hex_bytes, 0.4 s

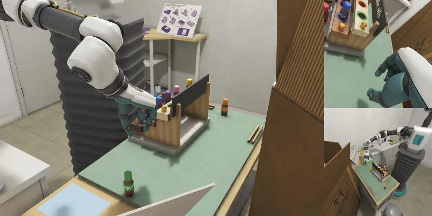R -59 348 600, 0 100 1, 85 -1 53, 15, tips 15 25 124, 15 68 126, 6 43 74, -10 40 66, -21 39 60. Base. Camera 513, 0 43 90, 100 0 0

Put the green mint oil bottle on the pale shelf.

63D5E3A36813806B6DD5E800800800800800800800800800800800800800800800800800800
